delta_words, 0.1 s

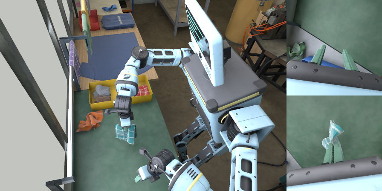R -84 911 573, 0 100 -1, -20 1 98, 3. L 10 922 307, -38 92 -1, 82 35 45, 49. Base. Camera 1086, 1 75 66, 100 -2 0

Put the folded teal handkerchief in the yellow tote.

R away 3 open 3 L right 0 B500500500
